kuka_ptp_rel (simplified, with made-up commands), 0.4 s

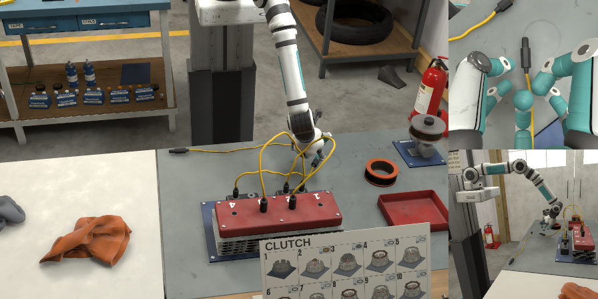R joints -13 78 67 29 60 -5, 555 226 83, -43 33 -84, 90 4 -44, 35, tips 0 -31 147, 26 -8 108, 14 19 147, 12 -17 93, -23 -8 146. Torso joints 924. Base. Camera 1893 -261 1164, -79 11 -61, 14 99 0

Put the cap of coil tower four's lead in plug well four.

PTP_REL {A1 1.42, A2 8.73, A3 -11.37, A4 2.55, A5 8.45, A6 -0.44}
GRIP(34.9)
